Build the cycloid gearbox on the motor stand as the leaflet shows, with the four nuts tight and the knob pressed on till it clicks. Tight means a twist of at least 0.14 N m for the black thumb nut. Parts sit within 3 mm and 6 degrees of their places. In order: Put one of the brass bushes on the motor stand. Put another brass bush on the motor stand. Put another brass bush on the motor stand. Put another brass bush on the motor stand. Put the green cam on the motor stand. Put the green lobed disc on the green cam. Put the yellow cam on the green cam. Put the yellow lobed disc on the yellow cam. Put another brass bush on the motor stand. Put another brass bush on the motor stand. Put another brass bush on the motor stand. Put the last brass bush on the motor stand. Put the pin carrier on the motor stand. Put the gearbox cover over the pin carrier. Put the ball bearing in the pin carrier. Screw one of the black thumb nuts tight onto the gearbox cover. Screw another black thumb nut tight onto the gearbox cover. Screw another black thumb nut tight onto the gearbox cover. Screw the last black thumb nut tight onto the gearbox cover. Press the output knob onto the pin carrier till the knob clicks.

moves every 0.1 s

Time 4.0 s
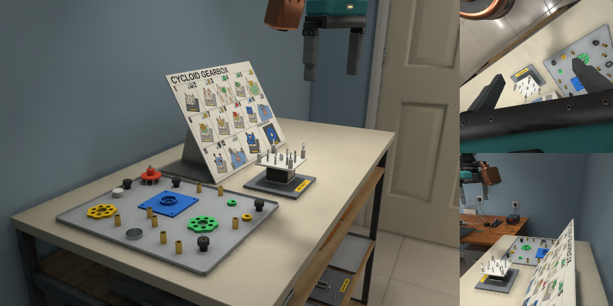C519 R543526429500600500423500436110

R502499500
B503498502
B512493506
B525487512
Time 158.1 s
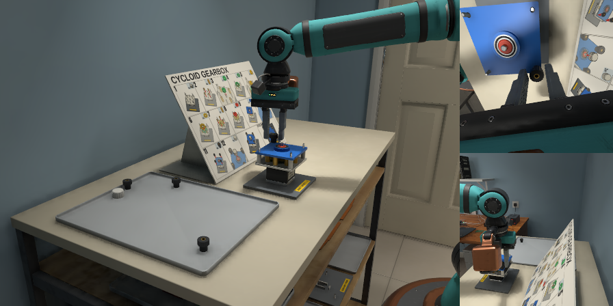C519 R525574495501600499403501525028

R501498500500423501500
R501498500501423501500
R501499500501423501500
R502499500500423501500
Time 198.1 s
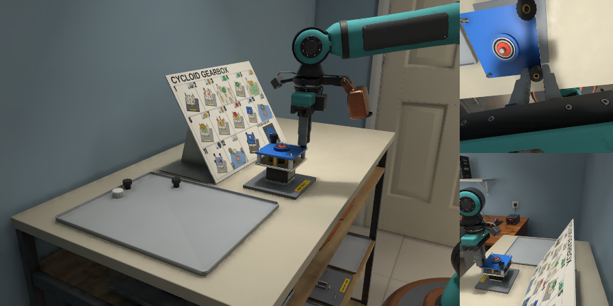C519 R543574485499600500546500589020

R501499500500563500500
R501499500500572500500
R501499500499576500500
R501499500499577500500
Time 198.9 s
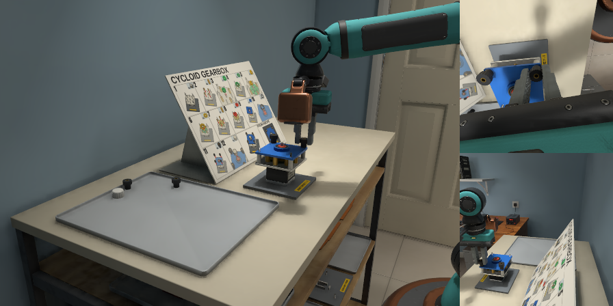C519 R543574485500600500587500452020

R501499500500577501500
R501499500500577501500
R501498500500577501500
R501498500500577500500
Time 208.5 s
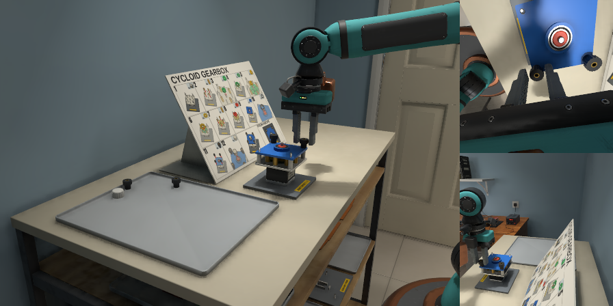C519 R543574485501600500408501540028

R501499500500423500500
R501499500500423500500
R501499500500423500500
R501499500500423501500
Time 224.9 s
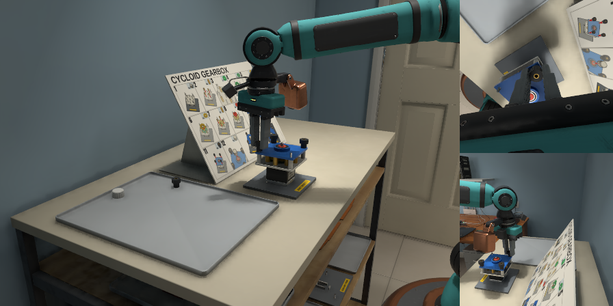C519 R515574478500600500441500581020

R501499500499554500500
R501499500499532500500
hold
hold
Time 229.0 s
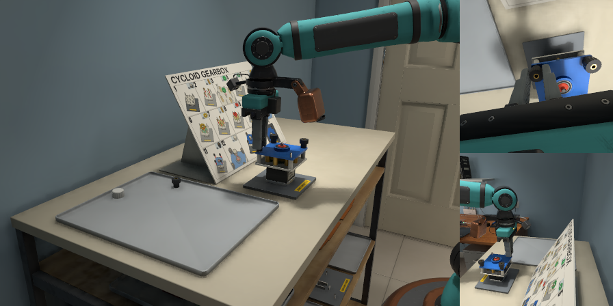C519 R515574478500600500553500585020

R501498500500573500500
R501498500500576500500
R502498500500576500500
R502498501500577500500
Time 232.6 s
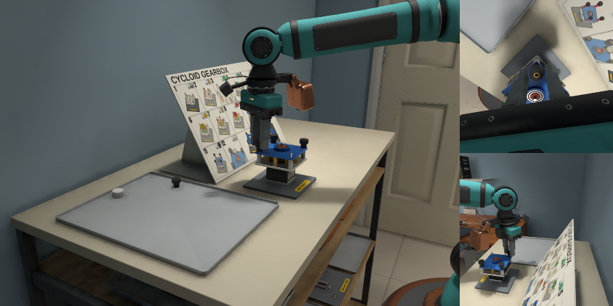C519 R515574478500600499442501581028

R501500500500424501500
R501499500500423501500
R502499500500423501500
R502498500501423501500
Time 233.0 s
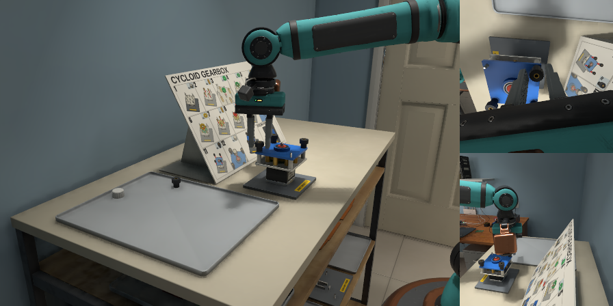C519 R515574478501600499401501512028

R502499500501423501500
R501499500500423501500
R501499501500423500500
R501498501500423500500
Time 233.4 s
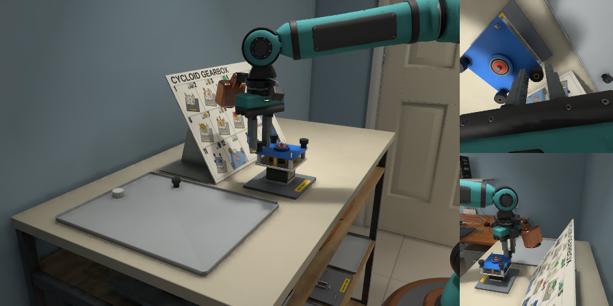C519 R515574478501600500424501434028

R502498501500423500500
R502498500500423501500
R502499500500423501500
R501499500500423501500
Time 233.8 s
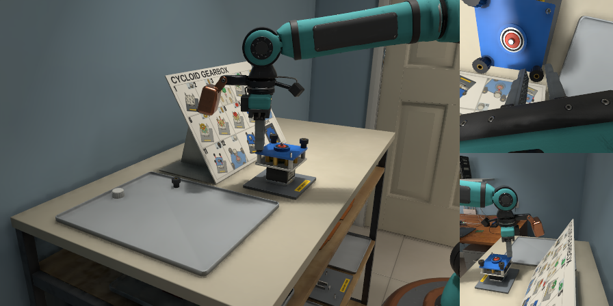C519 R515574478500600501498501400028

R501499500500423500500
R501499500500423500500
R501498500500423500500
R501498500500423500500
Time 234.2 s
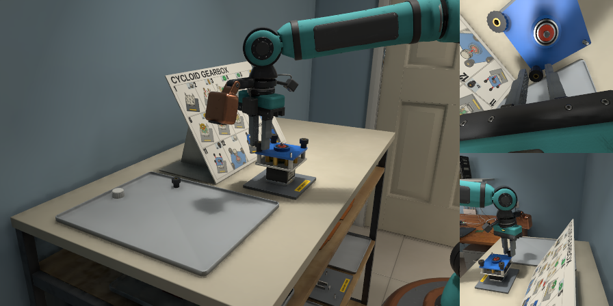C519 R515574478500600501573501431028

R501498501500423500500
R501499501500423499500
R501499500500423499500
R501499500500423499500
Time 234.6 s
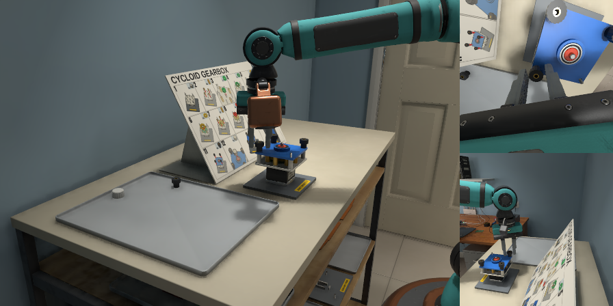C519 R515574478500600501600500497028

R501499500500423500500
R502499500500423500500
R502499500500423500500
R501498500500427500500
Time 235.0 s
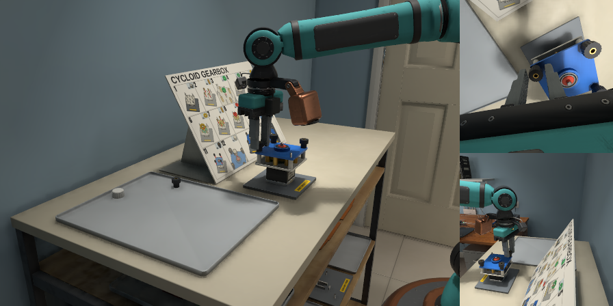C519 R515574478499600500561501579028

R501498500500446500500
R501498500500472500472
R501499500500510500500
R501499500500541500500
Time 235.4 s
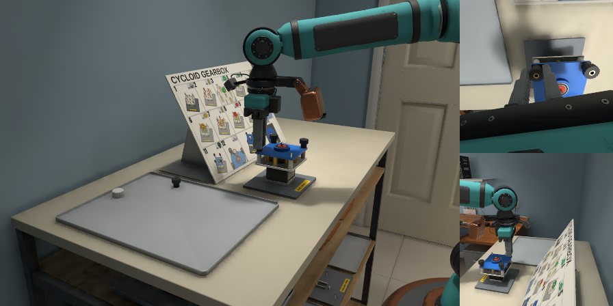C519 R515574478499600499539501592021

R502499500500563500500
R502499500500572500500
R502499500500576499500
R502499500500577499500
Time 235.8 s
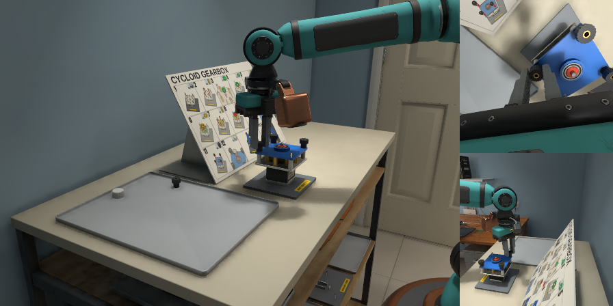C519 R515574478499600500592500540021

R502499500500577500500
R502499500500577500500
R502499500500577500500
R502499500500577500500
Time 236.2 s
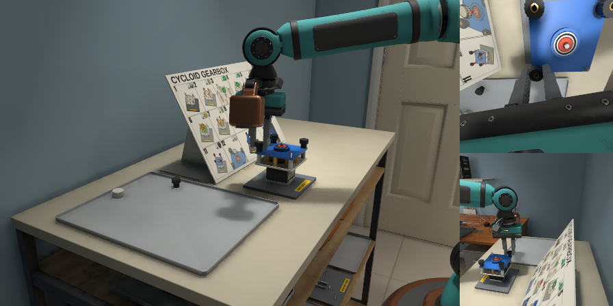C519 R515574478500600500595500468021

R502499500500577500500
R502499500500577500500
R502499500500577500500
R502499500500577500500
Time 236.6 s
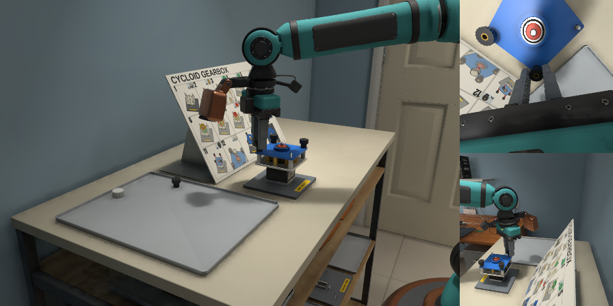C519 R515574478500600500530500405021

R502499500500577500500
R502499500500577500500
R502498500500577500500
R502498500500577500500
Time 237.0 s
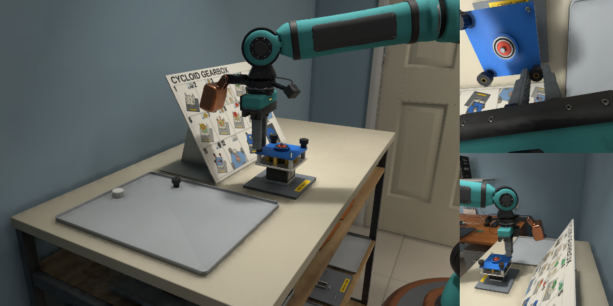C519 R515574478501600500450500413021

R502498500500577500500
R502498500500578500500
R502498500500578500500
R502498500500577500500
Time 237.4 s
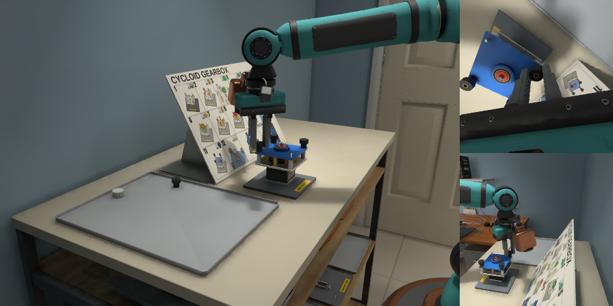C519 R515574478501600500402501480021

R502498500500577500500
R502498500500577500500
R502498500500577500500
R502498500500577500500
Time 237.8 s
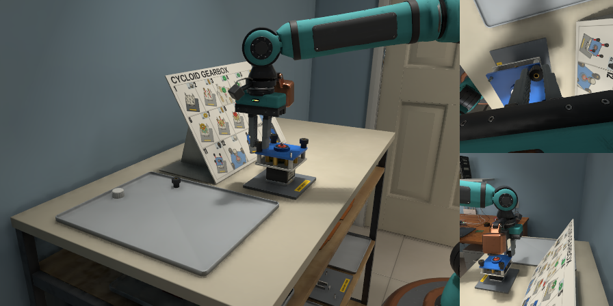C519 R515574478500600500419500559021

R502498500500577500500
R502498500500573500500
R502498500500554500500
R502498500500532500500
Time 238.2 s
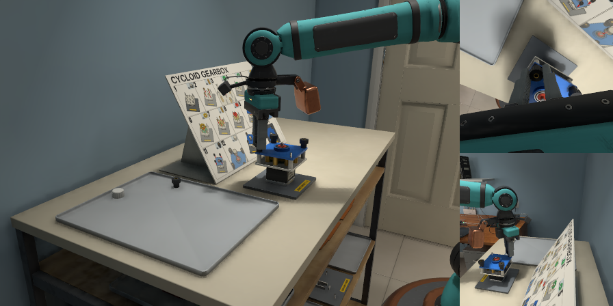C519 R515574478500600500478500598021

hold
hold
hold
hold
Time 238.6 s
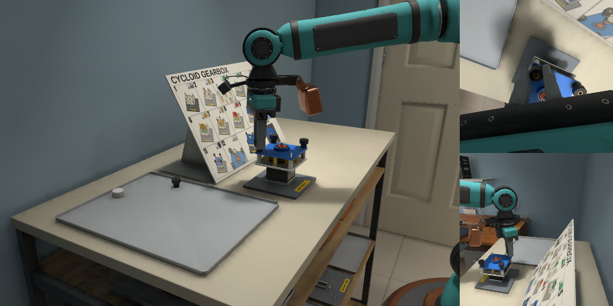C519 R515574478500600500486500599021

R502498500500476500514
R502498500500453500507
R501498500500434500500
R500499500500426500500
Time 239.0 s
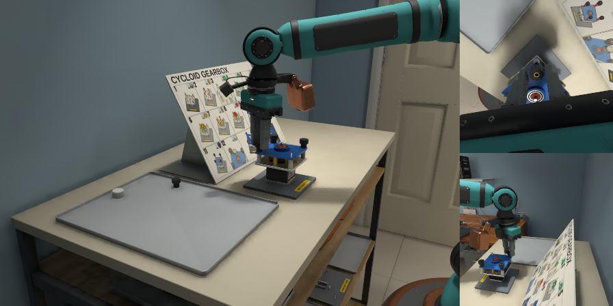C519 R515574478500600499442501582028

R501499500500424500500
R501499500500423500500
R502499500500423501500
R502499500500423501500
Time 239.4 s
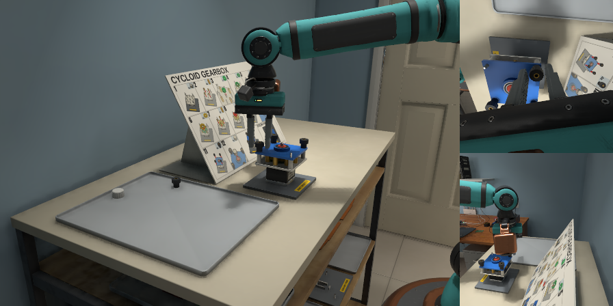C519 R515574478501600499401501512028

R502499500500423501500
R502498500500423501500
R501498500500423501500
R501498500500423501500
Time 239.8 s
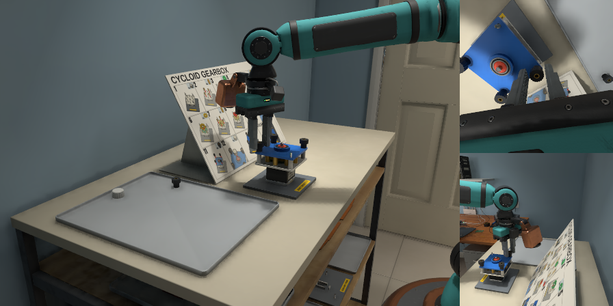C519 R515574478501600500424500435028

R501499501500423501500
R501499501500423501500
R501499501500423500500
R502498500500423500500
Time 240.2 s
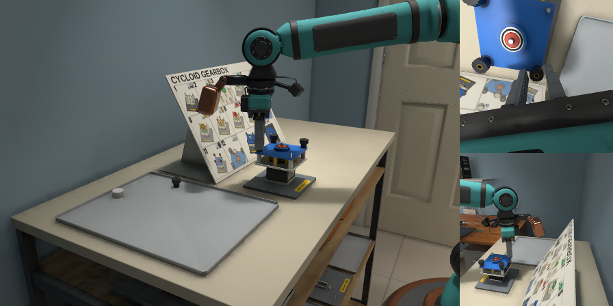C519 R515574478501600500498500400028

R502498500500423500500
R502498500500423500500
R501499500500423500500
R501499500500423500500
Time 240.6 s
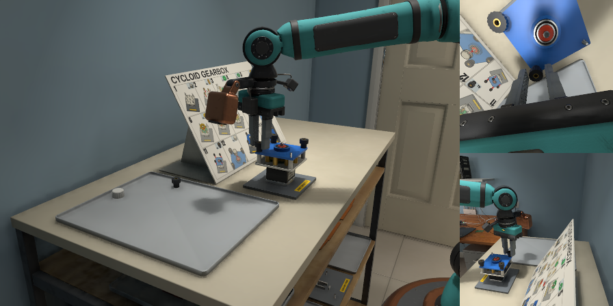C519 R515574478500600501573501431028

R501499500500423500500
R501499500500423500500
R501499500500423500500
R501499500500423500500
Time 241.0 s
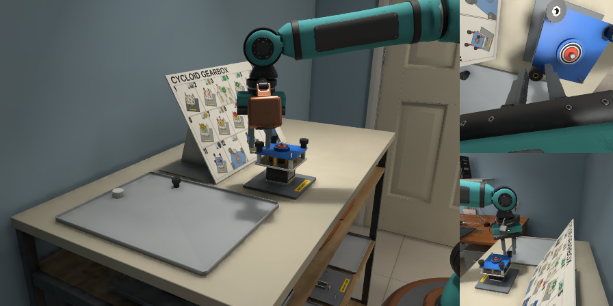C519 R515574478499600501600501508028

R501498501500423500500
R501498500500423499500
R501498500500423499500
R501499500500427499500
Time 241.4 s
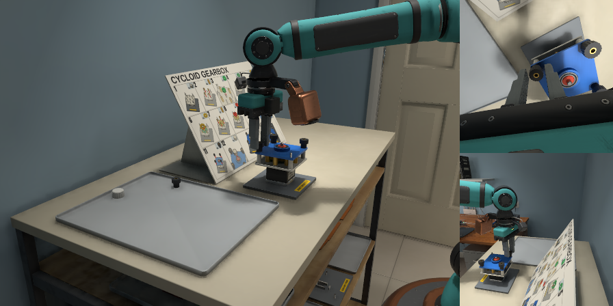C519 R515574478500600500561500579028

R501499500500446500500
R502499500500472500472
R502499500500509500500
R502498500500541500500
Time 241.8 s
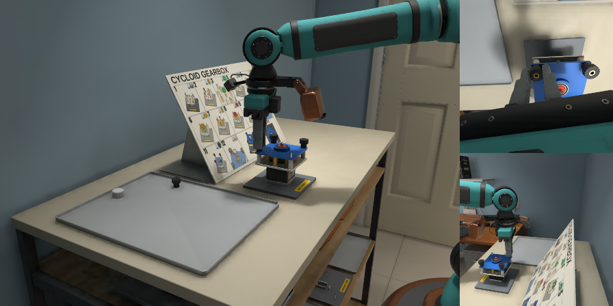C519 R515574478500600499534501594020

R502498500500563500500
R502498500500573500500
R502498500500576500500
R502498500500577500500
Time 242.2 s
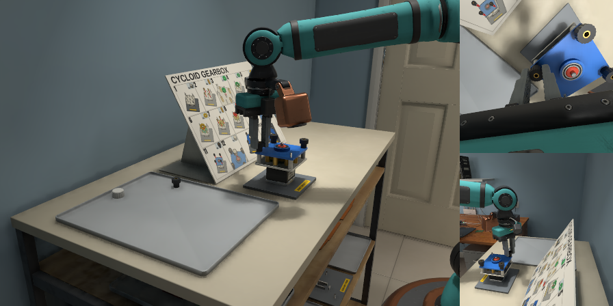C519 R515574478500600500592500539019

R502498500500577500500
R502498500500577500500
R502498500500577500500
R502498500500577500500
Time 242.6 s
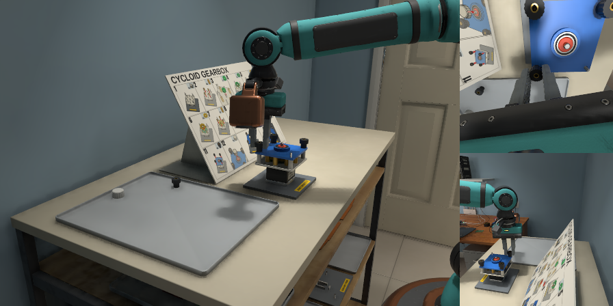C519 R515574478500600500591500459019

R502498500500577500500
R502498500500577500500
R502498500500577500500
R502498500500577500500
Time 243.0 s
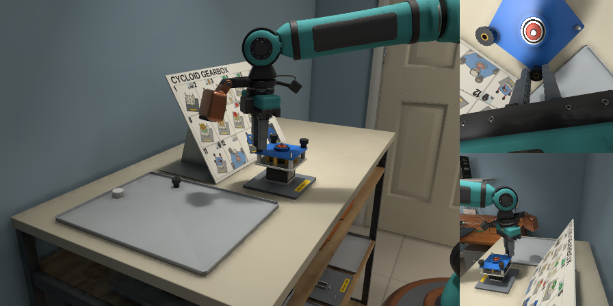C519 R515574478500600500531500405019

R502498500500578500500
R502498500500578500500
R502498500500578500500
R502498500500577500500
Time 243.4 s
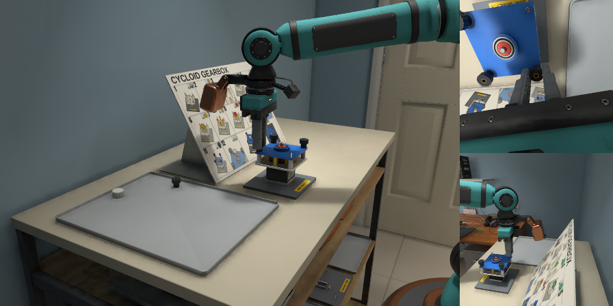C519 R515574478501600500459501409019

R502498500500577500500
R502498500500577500500
R502498500500577500500
R502498500500577500500
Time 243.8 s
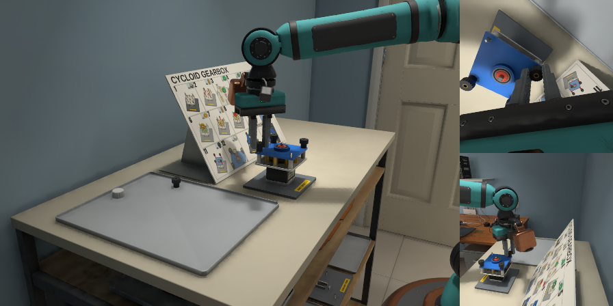C519 R515574478501600500402501479019

R502498500500577500500
R502498500500577500500
R502498500500577500500
R502498500500577500500
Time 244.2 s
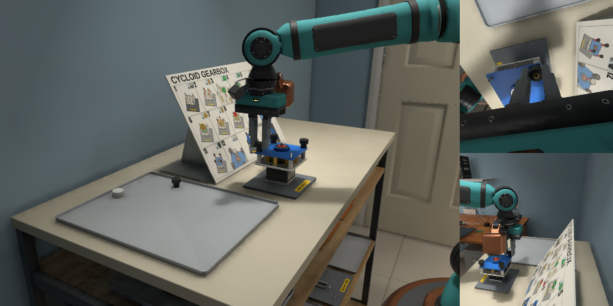C519 R515574478500600499419500559019

R502498500500577500500
R502498500500573500500
R502498500500554500500
R502498500500532500500
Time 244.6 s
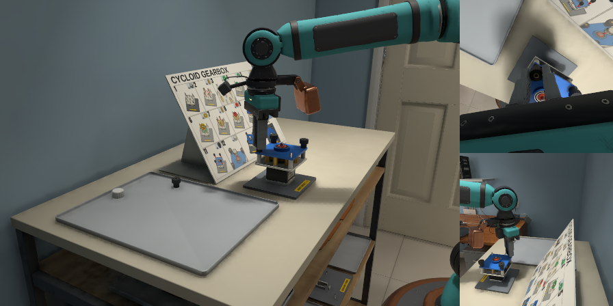C519 R515574478500600500478500597019

hold
hold
hold
hold
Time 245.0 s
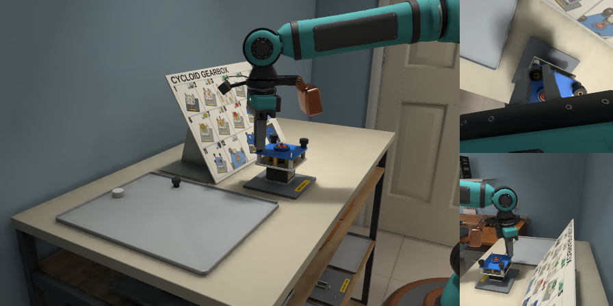C519 R515574478500600500485500599019

R502498500500476500515
R502498500500453500508
R502498500500434500500
R501499500500426500500
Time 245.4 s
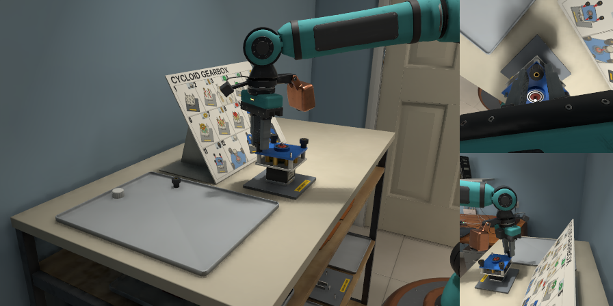C519 R515574478500600499442500582027

R501499500500424500500
R501498500500423500500
R501498500501423500500
R501498500501423501500
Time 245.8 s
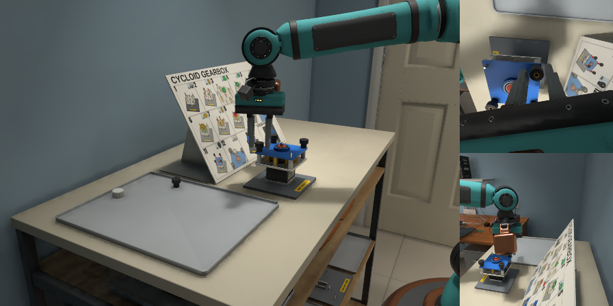C519 R515574478501600500401501512027

R501499500500423501500
R502499500500423501500
R502499500500423500500
R502499500500423500500
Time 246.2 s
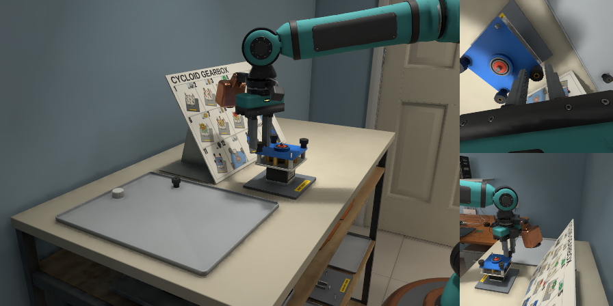C519 R515574478501600500418501443027

R501498500500423500500
R501498501500423501500
R501498501500423501500
R502499501500423501500
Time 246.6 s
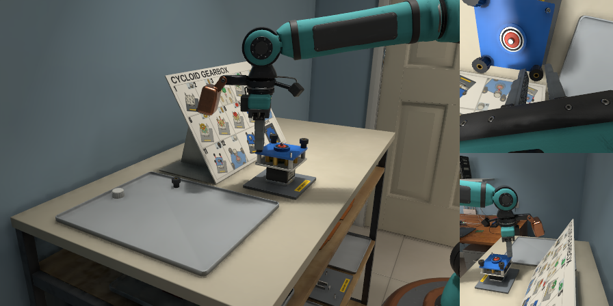C519 R515574478500600501498501400027

R502499500500423500500
R501499500500423500500
R501499500500423500500
R501499500500423500500
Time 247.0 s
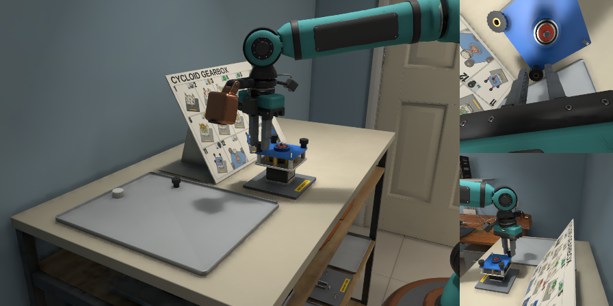C519 R515574478500600501573501431027

R501498500500423500500
R501498500500423499500
R501498500500423499500
R501499500500423499500
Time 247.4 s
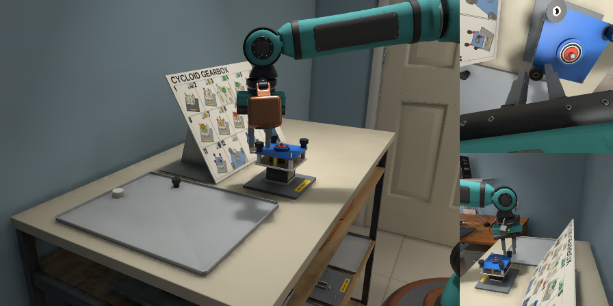C519 R515574478500600501600501497027

R501499500500423500500
R501499500500423500500
R502499500500423500500
R502499500500427500500
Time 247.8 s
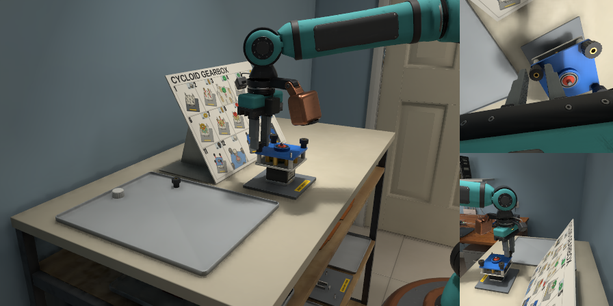C519 R515574478499600500561501579027

R501498500500446500500
R501498500500472500472
R501498500501508500500
R501499501500539500500
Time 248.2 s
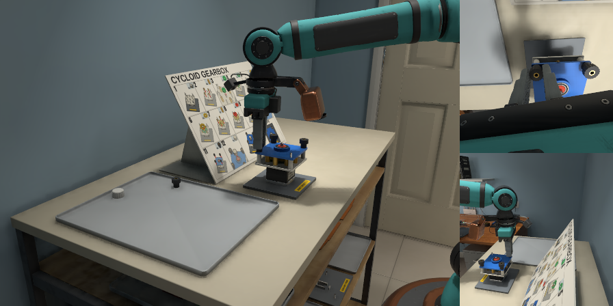C519 R515574478499600500539501592021

R502499500500560500500
R502499500500569500500
R502499500500572500500
R502499500500573500500
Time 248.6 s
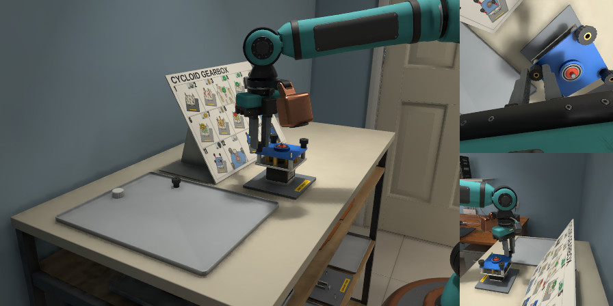C519 R515574478499600500590500543020

R502499500500574500500
R502499500499574500500
R502499501499574500500
R502499501499574500500
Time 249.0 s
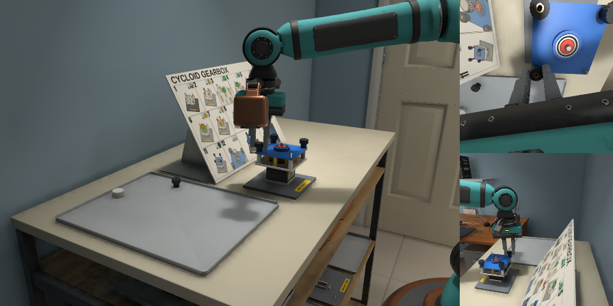C519 R515574478500600500594500466020

R502499501500574500500
R502499500500574500500
R502499500500573500500
R502499500500573500500
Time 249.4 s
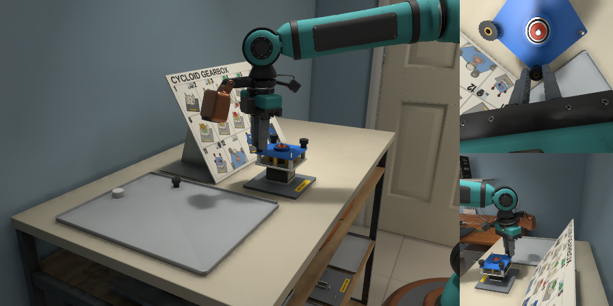C519 R515574478500600500541500409020

R502499500500573500500
R502499500500574500500
R502499500500574500500
R502499500500574500500
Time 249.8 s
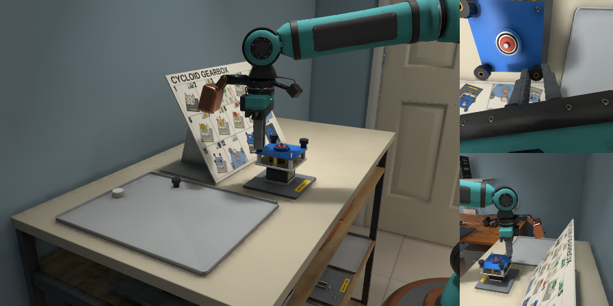C519 R515574478500600500463500407020

R502498500500574500500
R502498500500574500500
R501498501500574500500
R501498501500574500500
